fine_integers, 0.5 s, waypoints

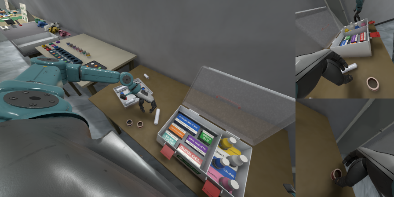R 387 -414 59, 1 0 -100, 63 -77 0, 52, tips 15 13 125, 21 80 125, 4 80 125. L 380 248 95, -20 -17 -97, -58 81 -2, 26, tips 15 -26 124, 21 -68 125, 4 -67 125. Base. Camera 131 47 592, 50 39 -77, 62 -79 0
38690,-41439,5892,29574,10540,124,5178,1499,1322,12468,2115,7981,12527,433,8020,12492,37982,24764,9515,8786,-27618,1481,2606,1515,-2636,12449,2097,-6751,12514,418,-6733,12486,0,0,0

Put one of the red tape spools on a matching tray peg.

38686,-41439,5897,29572,10538,123,5216,1486,1326,12471,2109,7974,12528,437,8025,12487,31285,25019,5856,4745,-27874,765,2622,1525,-2602,12456,2094,-6693,12510,421,-6681,12482,1,-2,1
